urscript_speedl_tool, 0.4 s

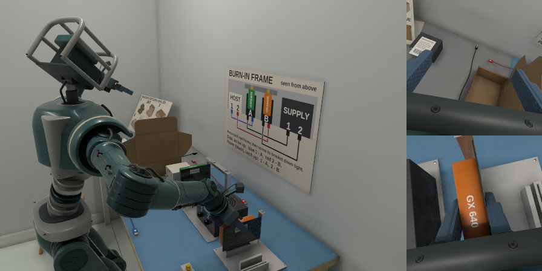R 122 573 805, 57 77 28, 45 0 -89, 31. L -399 240 1476, 68 51 52, 61 -1 -79, 110. Base. Camera 669, 0 31 95, 100 0 0

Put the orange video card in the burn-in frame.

speedl(in_tool([0.079, -0.017, -0.093, 0.00, 0.00, 0.00]), a=5) # right
rq_move(253) # right
speedl(in_tool([0.000, 0.000, 0.000, 0.00, 0.00, 0.00]), a=5) # left
rq_move(0) # left
set_base([0.000, 0.000, 0.000])
